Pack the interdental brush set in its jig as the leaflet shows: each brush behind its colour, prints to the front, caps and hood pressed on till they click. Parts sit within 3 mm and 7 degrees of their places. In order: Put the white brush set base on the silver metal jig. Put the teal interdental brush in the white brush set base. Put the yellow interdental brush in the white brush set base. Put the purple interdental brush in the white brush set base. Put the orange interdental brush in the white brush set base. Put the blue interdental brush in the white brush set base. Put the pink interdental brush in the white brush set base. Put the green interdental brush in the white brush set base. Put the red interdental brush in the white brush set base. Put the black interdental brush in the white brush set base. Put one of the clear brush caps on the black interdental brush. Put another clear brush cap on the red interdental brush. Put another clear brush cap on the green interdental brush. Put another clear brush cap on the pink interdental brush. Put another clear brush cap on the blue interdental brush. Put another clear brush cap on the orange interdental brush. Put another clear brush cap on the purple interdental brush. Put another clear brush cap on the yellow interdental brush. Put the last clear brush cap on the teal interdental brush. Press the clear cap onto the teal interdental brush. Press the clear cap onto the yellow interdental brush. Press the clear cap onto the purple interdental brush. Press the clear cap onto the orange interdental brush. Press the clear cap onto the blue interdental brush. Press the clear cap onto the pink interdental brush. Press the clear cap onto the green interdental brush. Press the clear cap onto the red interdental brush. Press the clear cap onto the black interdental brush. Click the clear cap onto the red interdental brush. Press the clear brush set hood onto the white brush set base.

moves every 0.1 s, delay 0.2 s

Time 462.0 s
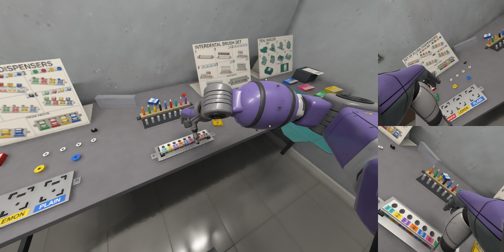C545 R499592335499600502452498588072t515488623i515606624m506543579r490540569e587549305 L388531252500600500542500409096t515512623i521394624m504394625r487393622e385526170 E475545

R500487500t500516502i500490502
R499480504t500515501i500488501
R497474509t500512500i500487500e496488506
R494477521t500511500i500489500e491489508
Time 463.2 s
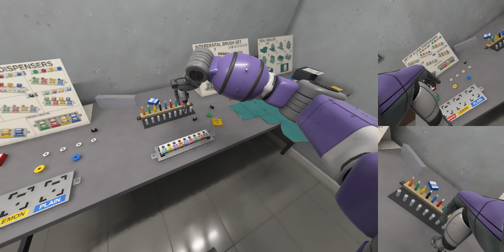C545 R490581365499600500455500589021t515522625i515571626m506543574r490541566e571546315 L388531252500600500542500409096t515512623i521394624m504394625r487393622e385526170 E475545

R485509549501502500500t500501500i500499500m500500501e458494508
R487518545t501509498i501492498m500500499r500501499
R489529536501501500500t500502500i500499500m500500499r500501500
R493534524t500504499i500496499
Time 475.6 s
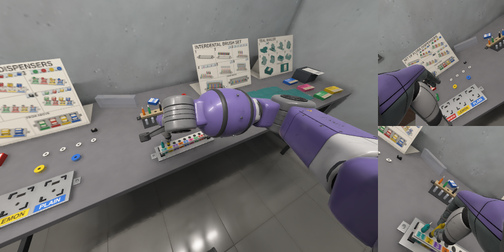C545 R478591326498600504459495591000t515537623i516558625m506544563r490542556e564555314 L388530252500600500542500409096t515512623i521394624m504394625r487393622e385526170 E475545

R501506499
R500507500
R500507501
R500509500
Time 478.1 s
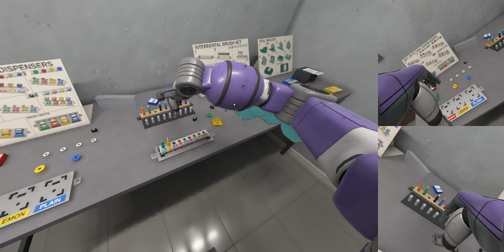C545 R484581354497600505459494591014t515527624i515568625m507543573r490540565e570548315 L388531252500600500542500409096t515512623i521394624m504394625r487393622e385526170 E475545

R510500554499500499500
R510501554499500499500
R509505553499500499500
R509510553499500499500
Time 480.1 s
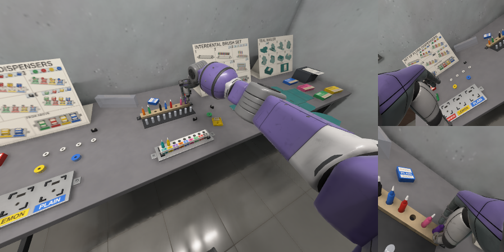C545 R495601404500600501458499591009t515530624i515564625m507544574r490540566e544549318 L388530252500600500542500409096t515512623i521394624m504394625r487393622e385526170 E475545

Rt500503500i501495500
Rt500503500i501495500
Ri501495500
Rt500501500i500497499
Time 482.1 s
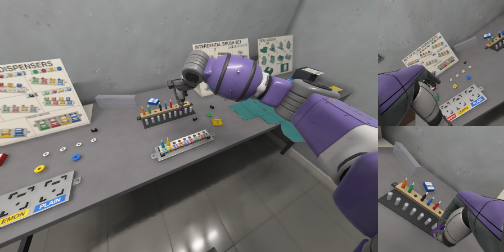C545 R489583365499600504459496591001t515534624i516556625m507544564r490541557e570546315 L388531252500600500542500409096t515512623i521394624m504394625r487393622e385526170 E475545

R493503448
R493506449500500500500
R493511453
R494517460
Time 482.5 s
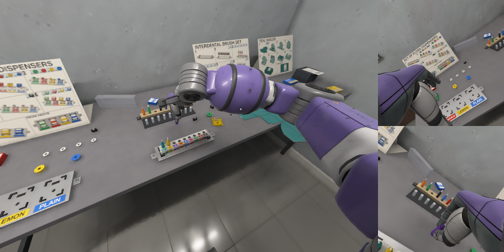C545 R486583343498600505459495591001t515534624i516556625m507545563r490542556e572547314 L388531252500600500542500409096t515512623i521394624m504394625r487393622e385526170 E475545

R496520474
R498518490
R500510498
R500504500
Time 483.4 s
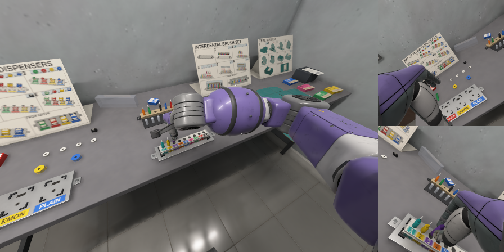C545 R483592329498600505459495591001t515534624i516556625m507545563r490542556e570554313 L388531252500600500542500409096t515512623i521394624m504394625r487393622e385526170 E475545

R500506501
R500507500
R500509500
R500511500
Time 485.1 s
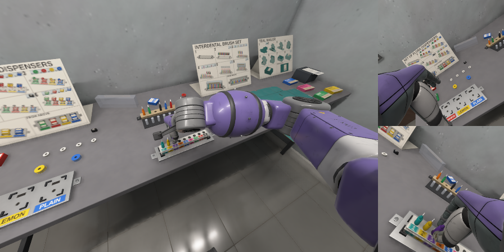C545 R484594329497600503459496591005t515532624i516558625m507545563r490542556e571555312 L388531252500600500542500409096t515512623i521394624m504394625r487393622e385526170 E475545

R471483532499500499500m499498507r500499506e470489511
R465492539r500499505e465492510
R464497541m500499504r500499504
R464499541500500500500m500500502
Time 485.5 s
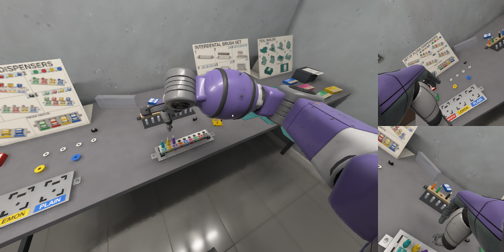C545 R477582337498600502459497591015t515526624i515567625m507544569r490541562e563549316 L388531252500600500542500409096t515512623i521394624m504394625r487393622e385526170 E475545

R465499540500500500500m500500502r500500501
R465500540500500500500
R464502541
R465506540501500500500m500501501e453490496
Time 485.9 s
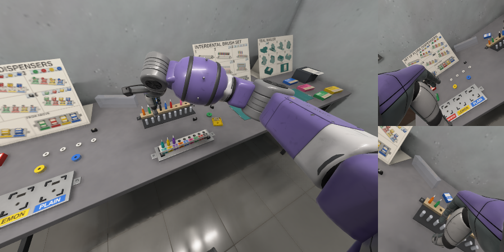C545 R462581354499600500459499591014t515526625i515567625m506543573r490540565e546547319 L388531252500600500542500409096t515512623i521394624m504394625r487393622e385526170 E475545

R466511539
R470521535501500500500
R476531527
R485535517
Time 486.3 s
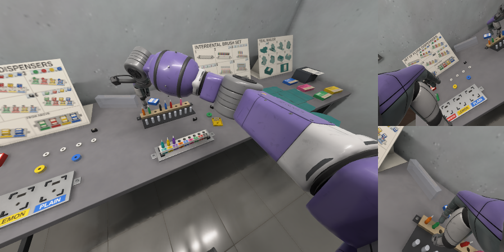C545 R447583372500600499458501591015t515526625i515567625m506544574r490540566e525543317 L388531252500600500542500409096t515512623i521394624m504394625r487393622e385526170 E475545

R494533508
R499525503
R500517501
R500509500
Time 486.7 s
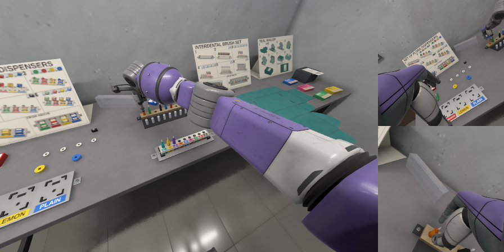C545 R440596379500600499458501591015t515526625i515567625m506544574r490540566e511546311 L388531252500600500542500409096t515512623i521394624m504394625r487393622e386526170 E475545

hold
hold
hold
Rt500504500i500497500
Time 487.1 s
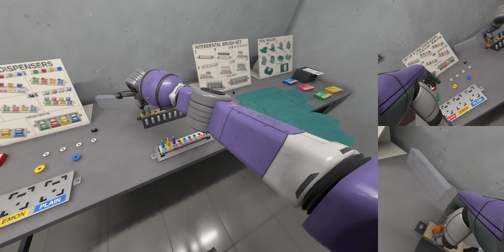C545 R440601380500600500458500591015t515526625i515567625m506544574r490540566e510548311 L388531252500600500542500409096t515512623i521394624m504394625r487393622e385526170 E475545

Rt500506500i500495500
R500501500t500506500i500495500
Rt500506500i501494500
Rt500505500i501494500
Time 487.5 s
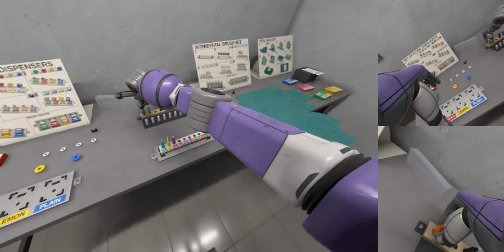C545 R440601380500600500458500591009t515530625i515564626m506544574r490540566e510548311 L388531252500600500542500409096t515512623i521394624m504394625r487393622e385526170 E475545

Rt500505500i501494500
hold
Rt500506498i500495498m500500499
Rt501511496i501490496m500500497r500500497
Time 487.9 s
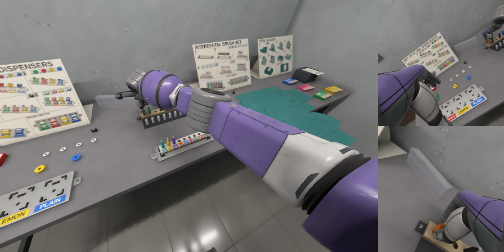C545 R440601380500600500458500591002t515535625i516559626m506544574r490540566e510548311 L388531252500600500542500409096t515512623i521394624m504394625r487393622e385526170 E475545

Rt501515494i502486494
R500499500m500500497r500500497
R500493500t502515495i503486495m500500497r500500497
R501486500m500500497
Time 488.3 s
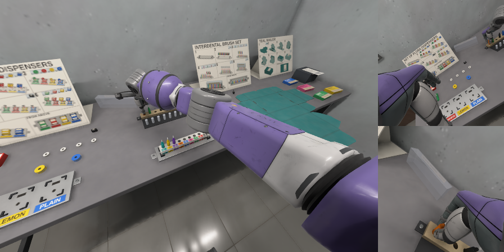C545 R440601380500600500458500591000t515536624i516558625m506544572r490540563e510548311 L388531252500600500542500409096t515512623i521394624m504394625r487393622e385526170 E475545

R502475498i502486495m500500497r500500497
R506466494
R515467485m500500497r500501497e534492516
R525474476
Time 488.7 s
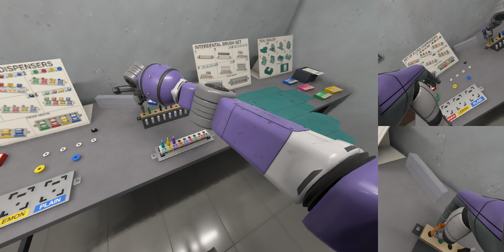C545 R441593379499600500459500591000t515536624i516558625m507544568r490540560e512546312 L388531252500600500542500409096t515512623i521394624m504394625r487393622e385526170 E475545

R533484469500500500500
R537491464500500500500m500500497r500501498
R540497460500500500500
R539500461501500500500e549505501
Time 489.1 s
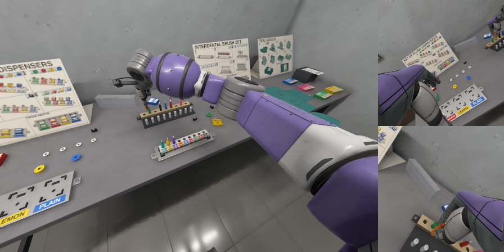C545 R452583368499600502459498591000t515536624i516558625m507544566r490541557e530545318 L388531252500600500542500409096t515512623i521394624m504394625r487393622e385526170 E475545

R539501461m500501499r500501499e546503498
R539501461500500500500e544503495
R539502461500500500500e542503493
R539504461e540502491
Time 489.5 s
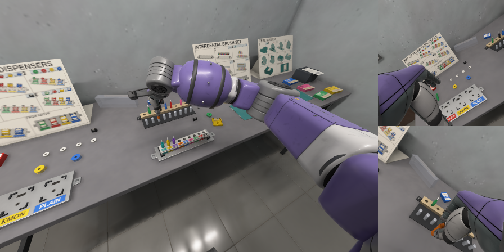C545 R469582351498600504459495591000t515536624i516558625m507545563r490542555e552548318 L388531252500600500542500409096t515512623i521394624m504394625r487393622e385526170 E475545

R538510463
R533515467
R523519477
R511520489
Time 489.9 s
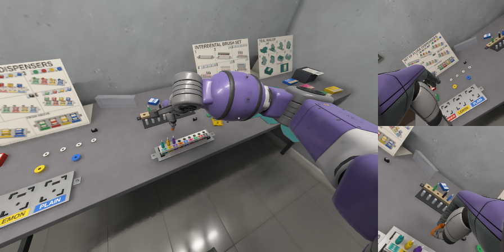C545 R484585335498600506459494591000t515536624i516558625m507545563r490543555e569549314 L388531252500600500542500409096t515512623i521394624m504394625r487393622e385526170 E475545

R503514497500500500500
R501507499500500500500
R500501500
hold
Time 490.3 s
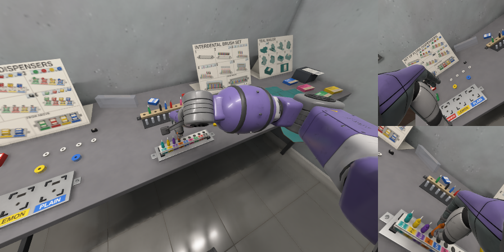C545 R489592331498600505459494591000t515536624i516558625m507545563r490543555e576553311 L388531252500600500542500409096t515512623i521394624m504394625r487393622e385526170 E475545

hold
hold
R500502500500500501500
R501505499501500503500
R501506499
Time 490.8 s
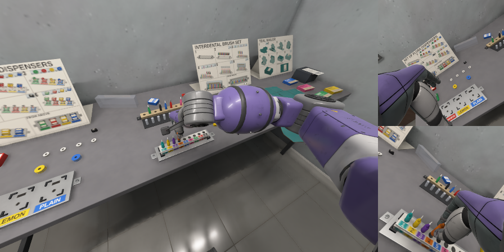C545 R489592331498600505459495591000t515536624i516558625m507545563r490543555e576553311 L388531252500600500542500409096t515512623i521394624m504394625r487393622e385526170 E475545

R501506500
R500507501
R500509500
R500511499
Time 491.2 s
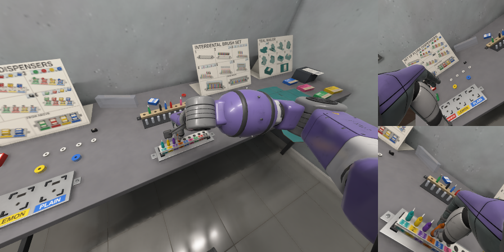C545 R489594331495600506459493591000t515536624i516558625m507545563r490543555e577554310 L388531252500600500542500409096t515512623i521394624m504394625r487393622e385526170 E475545

R500510500
R500506500
hold
hold
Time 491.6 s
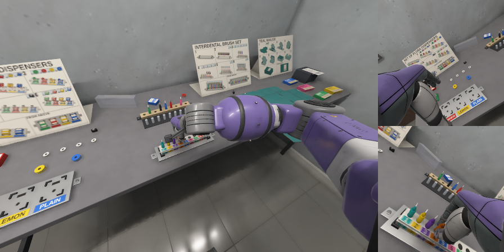C545 R489598331495600506459493591000t515536624i516558625m507545563r490543555e577556309 L388531252500600500542500409096t515512623i521394624m504394625r487393622e385526170 E475545

hold
Rt501507498i501493498
R500499500t499500500i500499500
R500498500t500499500i500501500
R500496500t500499500i500501500e500495502
R500490500t501498500i500502500
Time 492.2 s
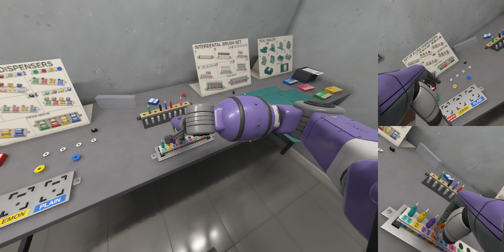C545 R489598331495600506459493591002t515536624i516559626m507545563r490543555e577556309 L388531252500600500542500409096t515512623i521394624m504394625r487393622e385526170 E475545

R500482501t501498500i500503500
R499471504t500492500i499508500m500498503r500499504
R497464509i499506500m500499504r500499505
R491470524t500495500m500499507r500499506
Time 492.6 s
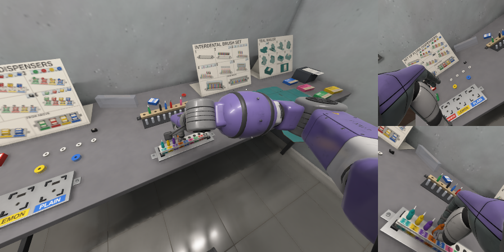C545 R489594331495600506459493591005t515533625i516561626m507545563r490543555e577553310 L388531252500600500542500409096t515512623i521394624m504394625r487393622e385526170 E475545

R485483540499500499500m500500504r500499506e483489510
R482492548498500499500r500499505e478492510
R482497550499500499500m499500502r500499504e476495509
R482500549499500499500e474497508
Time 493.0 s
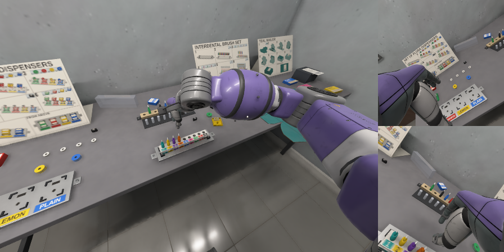C545 R486582341496600505459494591014t515527625i515567626m507544569r490541562e573548313 L388531252500600500542500409096t515512623i521394624m504394625r487393622e385526170 E475545

R482500550499500499500m500500502e470497508
R482500551499500499500m500500502e466496508
R482502550499500499500m500500502e465495506
R482506548500500499500m500500502
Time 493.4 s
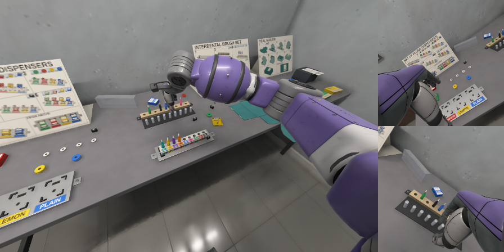C545 R478581362498600502459497591014t515526625i515567626m506543571r490540566e561546317 L388531252500600500542500409096t515512623i521394624m504394625r487393622e385526170 E475545

R483512548500500499500m500500502
R485523541
R489533532
R494535518
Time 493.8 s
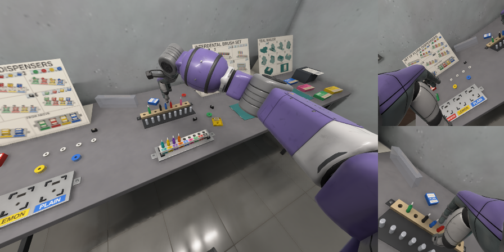C545 R471583383500600499459501591014t515526625i515567626m506543573r490540566e544544320 L388531252500600500542500409096t515512623i521394624m504394625r487393622e385526170 E475545

R498530507
R499523502
R500517501
R500509500
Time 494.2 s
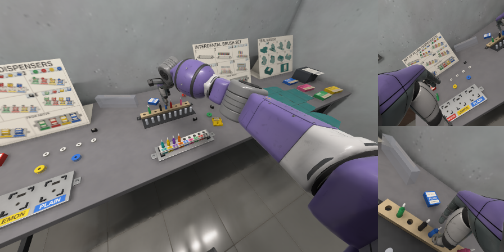C545 R468596392500600499459500591014t515526625i515567626m506543574r490540566e533548318 L388531252500600500542500409096t515512623i521394624m504394625r487393622e385526170 E475545

hold
hold
hold
Rt500506500i500493500
